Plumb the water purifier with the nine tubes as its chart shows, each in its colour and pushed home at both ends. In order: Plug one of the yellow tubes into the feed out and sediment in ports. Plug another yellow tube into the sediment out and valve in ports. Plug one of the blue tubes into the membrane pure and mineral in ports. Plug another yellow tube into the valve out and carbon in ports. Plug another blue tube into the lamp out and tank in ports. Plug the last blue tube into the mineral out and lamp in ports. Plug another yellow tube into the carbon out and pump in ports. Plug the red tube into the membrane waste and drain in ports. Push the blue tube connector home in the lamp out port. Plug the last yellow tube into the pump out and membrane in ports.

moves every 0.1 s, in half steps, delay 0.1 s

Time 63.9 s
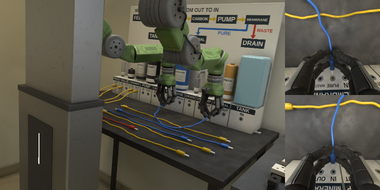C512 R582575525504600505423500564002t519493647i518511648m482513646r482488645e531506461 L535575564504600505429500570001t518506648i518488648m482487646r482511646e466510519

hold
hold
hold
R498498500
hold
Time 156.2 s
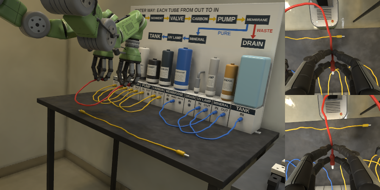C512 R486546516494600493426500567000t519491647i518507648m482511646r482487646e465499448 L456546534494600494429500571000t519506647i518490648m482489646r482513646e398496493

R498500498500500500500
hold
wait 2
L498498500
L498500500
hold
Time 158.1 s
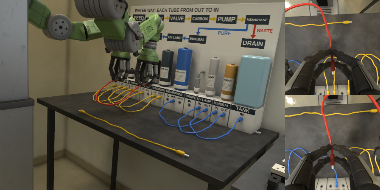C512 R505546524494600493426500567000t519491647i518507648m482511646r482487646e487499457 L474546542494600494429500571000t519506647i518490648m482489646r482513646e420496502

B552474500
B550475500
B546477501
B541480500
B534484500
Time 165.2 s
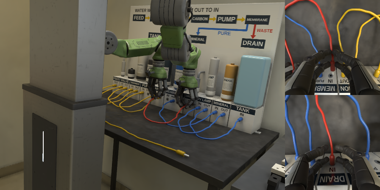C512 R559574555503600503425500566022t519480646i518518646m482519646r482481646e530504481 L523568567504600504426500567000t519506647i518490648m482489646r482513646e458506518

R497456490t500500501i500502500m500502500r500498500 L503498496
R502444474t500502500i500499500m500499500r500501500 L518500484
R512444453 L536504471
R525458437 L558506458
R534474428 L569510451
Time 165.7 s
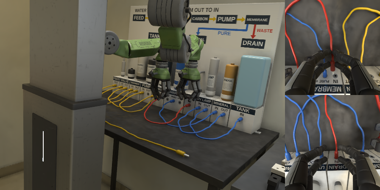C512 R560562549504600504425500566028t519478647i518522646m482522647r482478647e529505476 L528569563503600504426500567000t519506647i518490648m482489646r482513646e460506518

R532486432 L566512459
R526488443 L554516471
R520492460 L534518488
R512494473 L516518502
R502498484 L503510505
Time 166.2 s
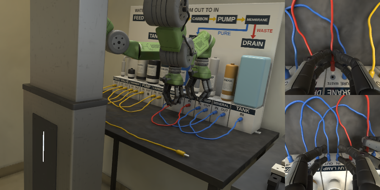C512 R567559535503600504425500566028t519478647i518522646m482522647r482478647e528507466 L542572556503600504426500567000t519506647i518490648m482489646r482513646e470505519

R499498494 L498502502
hold
hold
hold
L503502506502506498500t500470480i500543469m500538474r500462475
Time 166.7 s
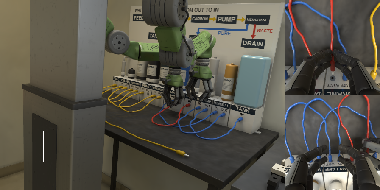C512 R568559533503600504425500566028t519478647i518522646m482522647r482478647e528508465 L542574556503600504426500567000t519506647i518490648m482489646r482513646e471505520

L506504513502510498500t500461469i500553451m500549458r500451459
L510502514t500460468i500554449m500550456r500450457
L510500514t500460467i500554448m500550455r500450456
L512498516
L510498514
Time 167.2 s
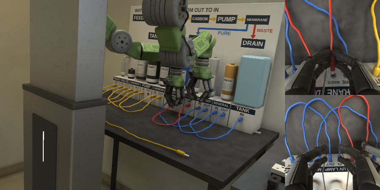C512 R568559533503600504425500566028t519478647i518522646m482522647r482478647e528508465 L545575560504600504429500570000t519506647i518490647m482490645r482513645e473504522

L510496514
L510494514
L514492516r500450457
L517490521
R502500502 L523488527
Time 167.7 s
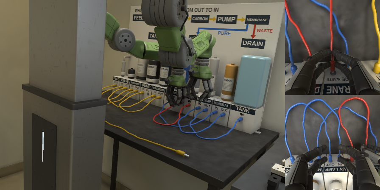C512 R568558533503600504425500566028t519478647i518522646m482522647r482478647e528508465 L547574562504600504429500570000t519506647i518490647m482490645r482512645e477502524

L523492525
L526490530
L528490534
L528490532
L524492530
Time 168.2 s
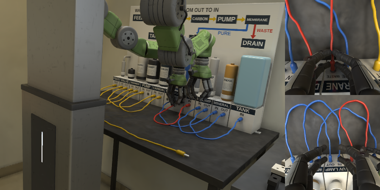C512 R567558532504600504425500566028t519478647i518522646m482522647r482478647e528508465 L548574563503600503429500570000t519505647i518490647m482489645r482512645e480500526

L510498514
L503498505
L498500500
L495502495
L495502495
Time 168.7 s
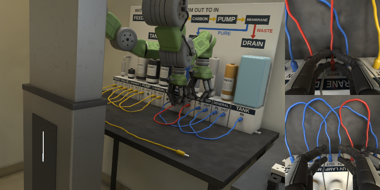C512 R568559534503600504425500566028t519478647i518522646m482522647r482478647e528508465 L548573564504600504429500570000t519505647i518490647m482489645r482512645e478501525

hold
hold
R504500501 L498500498t500464472i500551455m500546462r500454463
R511504506 Lt500482488i500531479m500528483r500471484
R517508508500498500500 L500502500t500507498i500501496m500500498r500499498
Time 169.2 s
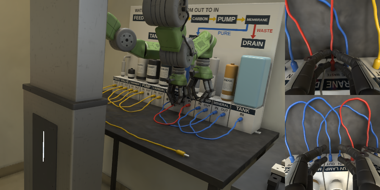C512 R569559534503600504425500566028t519478647i518522646m482522647r482478647e528508465 L548574564504600505429500570000t519506647i518490647m482489646r482512645e477502525

R519512511 Lt500516500i500488499m500489501r500509501
R520512513500498500500 Lt499516501i500485500m500488501r500510501
R521514511 L498498500i500486502m500489502r500510502
R519516509 L498484498t500503500i500495501m500496501r500504501
R513520508 L495470495t500499500r500503501
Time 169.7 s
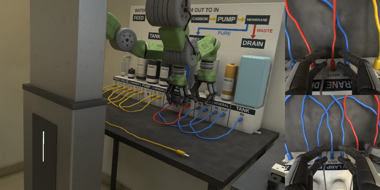C512 R575563537503600503424500565028t519478647i518522646m482522647r482478647e532507469 L548574564504600504429500570030t518523647i518477646m482477647r482521646e478502525

R507522507 L491456493i500501500m500501500
R502524502 L487450490r500499500
R500526502 L478454485
R500528500 L468462482
R500522500 L466474481500500502500
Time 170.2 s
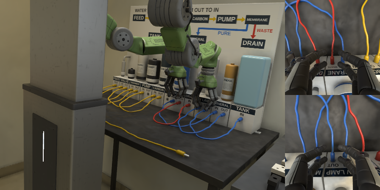C512 R576570539503600503424500565028t519478647i518522646m482522647r482478647e533507471 L545563561505600505429500570028t518522646i518478647m482478647r482522647e474502523

R498518500500500500500 L468482483
R498514500 L475488489
R498510500 L483492494
L491496495
hold
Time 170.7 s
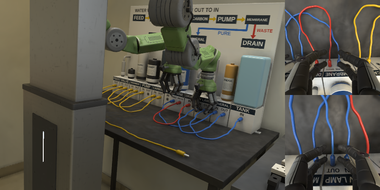C512 R577574539503600503424500565028t519478647i518522646m482520646r482478647e534507471 L539559558504600505429500570028t518522646i518478647m482478647r482522647e468503519

Rm500503501
L498500500
hold
Rm500504501
hold
L498500502
Rm500505501
hold
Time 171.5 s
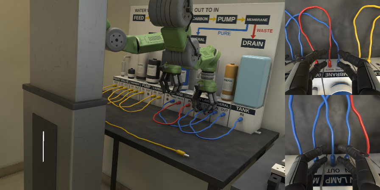C512 R577574539503600503424500565028t519478647i518522646m482520646r482478647e534507471 L538559558504600504429500570028t518522646i518478647m482478647r482522647e468503519

hold
R498502500t500505500i500496501m500497501r500505500
R498504502
Rt500505500i500495500m500496500r500505500
Rt500505500i500494500m500495500r500505500
Rt500505500i500494500m500495500r500505500
Rt500505500i500494500m500495500r500505500 L498498498
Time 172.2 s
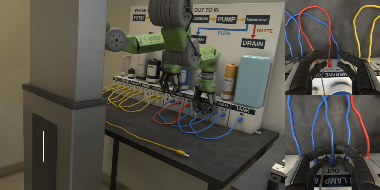C512 R577574539503600503424500565016t519485647i518517647m482515647r482484647e534507472 L538559558504600504429500570028t518522646i518478647m482478647r482522647e468503519

Rt500505500i500494500m500499500r500501500
Rt500505500i500494500m500500499
Rt500505500i500494499
Rt500506499i500493499
Rt500507499i500495499
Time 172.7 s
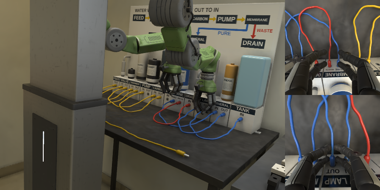C512 R577574539503600503424500565004t519491648i518511648m482514646r482485647e534507472 L538559558504600504429500570028t518522646i518478647m482478647r482522647e468503519

Rt500511495i500484493m500487495r500515494
Rt500520489i500471484m500474488r500528486
Rt500527483i500461474m500465479r500537478
Rm500466480r500535479
Ri500462475
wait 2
R501496504t500536475i500451460m500455466r500546465
R505494509t500540468i500446449m500450456r500551455
R508492513t500541467i500446448m500449455r500551454
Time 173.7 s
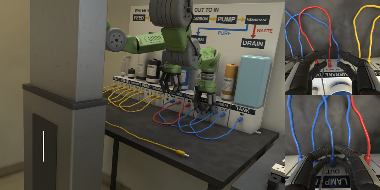C512 R577574539502600503424500565002t519492647i518510648m482512646r482488646e534507472 L538559558504600504429500570028t518522646i518478647m482478647r482522647e468503519

R513490520r500551454
R517490523
R517490523
R517490523
R515490522
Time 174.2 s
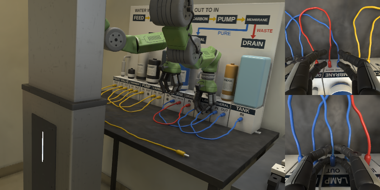C512 R577574540501600501424500565001t519493647i518510647m482512645r482489646e536506474 L538559557504600505429500570028t518522646i518478647m482478647r482522647e468503519

R508492515
R501494506
R498494500
R494496497
R494496497
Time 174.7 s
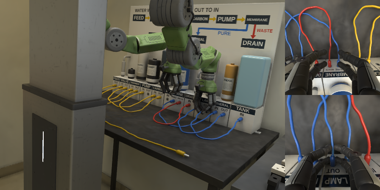C512 R577574539502600502424500565001t519493647i518510647m482512645r482489646e535507473 L538559558504600504429500570028t518522646i518478647m482478647r482522647e468503519

hold
hold
R496496499t500536472i500449455m500453461r500548460 L488500500500490500500
R498496502t500519487i500468479m500471483r500530482 L479502503498480500500
Rt500495498i500499496m500499498r500501498 L471504506498470500500
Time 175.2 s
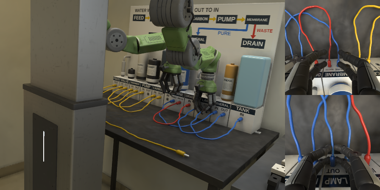C512 R577574539502600503424500565001t519493647i518510647m482512645r482488646e534507472 L538559558504600504427500568028t518522646i518478647m482478647r482522647e467503519

R500496502t500486500i500512499m500510501r500490500 L466502510498464500500
R500496502t500485501i500515500m500512501r500489500 L464504509498462500500
R498492500m500512502r500490501 L464504509498462500500
R495472495t500497500i500505501m500509501r500496500e496506497 L466502510498462500500e480500497
R490448486500502500500t500501500i500500501m500508501r500500501 L466502510498460500500
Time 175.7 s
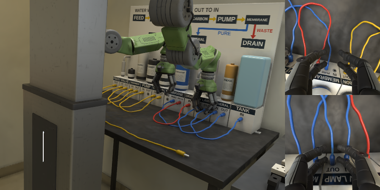C512 R577573540503600503424500565029t519477646i518522646m482519646r482478646e534507472 L530560560503600503410501543028t518522646i518478647m482478647r482522647e462505518

R486442458500518500500m500502500r500502500 L465502507498460500500
R483454429500538502500m500497500 L464500509498462500500
R492474422497550504500 L465500507498462500500
R506490430497554504500 L465502507498462500500
R516500440499556504500 L467504508498462500500
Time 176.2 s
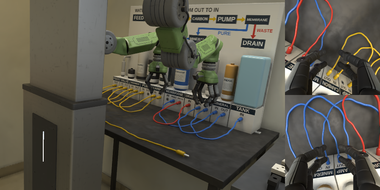C512 R575562528502600503441499581029t519478646i518522647m482523647r482478647e530509463 L521561563502600502400502508028t518522647i518478647m482478647r482522647e457506517

R519502446500556502500 L468502512498462500500
R521500450498556502500 L466502510498462500500
R521498450498556502500 L464504509498460502500
R523498451499554504500 L465504507498462500500
R523500451500554502500 L465504507498462500500
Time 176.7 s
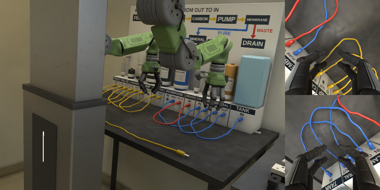C512 R580562514501600501488499599028t519478646i518522647m482522647r482478647e528509456 L512562566502600501404502472028t518522646i518478647m482478647r482522647e452508515

R523500451500556502500 L465504507498462500500
R523500453500556502500 L466504510498462500500
R523504453500554502500 L464506509498462500500
R521506452500552502500 L466510510498462502500
R516510456500546502500 L471512508498466500500
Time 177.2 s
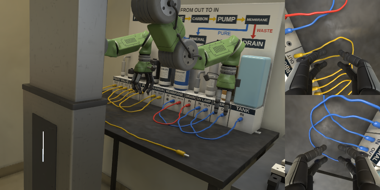C512 R586563501499600502538499593028t519478646i518522647m482522647r482478647e528509451 L503563568503600499419502441028t518522646i518478647m482478647r482522647e448510514

R511512461500538502500e495510489 L475512505498472500500e494502497
R506512471500528500500 L481508504500480500500
R505508480500520500500 L488504502500488500500
R502504488498510500500 L492502501500494500500
hold
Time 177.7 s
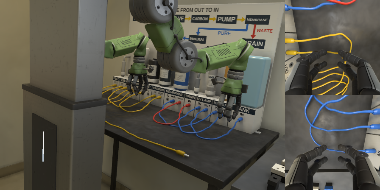C512 R590566493498600503565499576028t519478646i518522647m482522647r482478647e527510448 L498566570503600498435501424028t518522646i518478647m482478647r482522647e446511512

hold
hold
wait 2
R498498502
hold
hold
